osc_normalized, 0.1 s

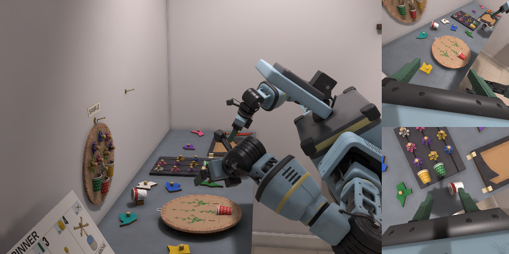R 472 -406 953, 42 -24 -88, -21 -96 17, 58. L 465 341 1049, 40 -71 -58, -87 -50 1, 110. Base. Camera 352 1472 1506, 16 -95 -26, -99 -16 -1

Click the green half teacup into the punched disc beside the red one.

[-0.014, -0.061, 0.003, 0.007, 0.002, -0.023, -0.05, 0.000, 0.000, 0.000, 0.000, 0.000, 0.000, -1.00, 0.000, 0.000, 0.000]
